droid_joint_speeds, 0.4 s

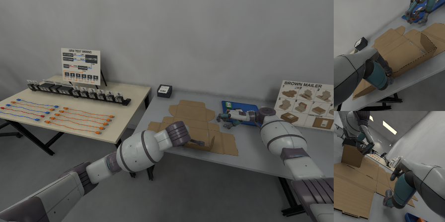R joints 72 27 -31 47 113 -84 -92, 834 -205 44, 3 57 -82, 5 82 57, 21, tips 25 30 134, 25 87 135, 9 54 93. L joints 53 27 -50 121 10 -95 57, 617 31 52, 0 0 -100, -100 -3 0, 0, tips 22 -43 152, 31 -61 154, 6 -61 153. Torso joints 467. Base. Camera 204 20 655, 73 18 -66, 24 -97 0

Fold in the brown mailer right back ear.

[-0.01, -0.02, 0.00, -0.04, -0.01, 0.00, -0.04, 0.83, 0.000, 0.000, 0.000, 0.000, 0.000, 0.000, 0.000, 0.000, 0.000, 0.12, -0.05, 0.08, 0.11, 0.11, -0.24, -0.04, 1.00, 0.000, 0.000, 0.000, 0.000, 0.000, 0.000, 0.000, 0.000, 0.000, 0.001, 0.000, 0.000, 0.000]
